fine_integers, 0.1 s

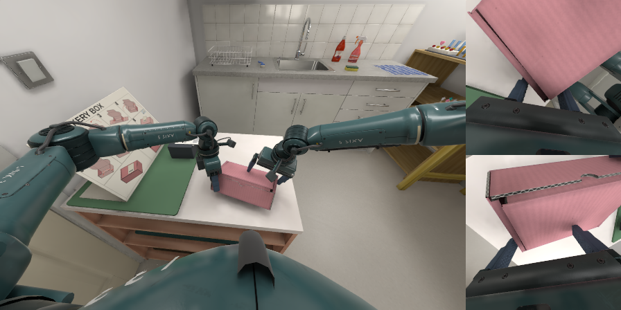R 483 -72 90, 21 24 -95, 18 94 28, 110. L 443 108 73, -22 -10 -97, -89 -40 24, 53. Base. Head 6 43. Camera 112 8 533, 72 7 -69, 10 -100 0
48319,-7179,9049,3024,29161,3965,10988,44313,10846,7295,24635,-15921,-1943,5258,0,0,0,997,7580

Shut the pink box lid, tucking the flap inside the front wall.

48219,-6941,9072,3019,29153,4093,10952,44320,10640,7417,24548,-15951,-1858,5149,-2,-16,0,990,7575
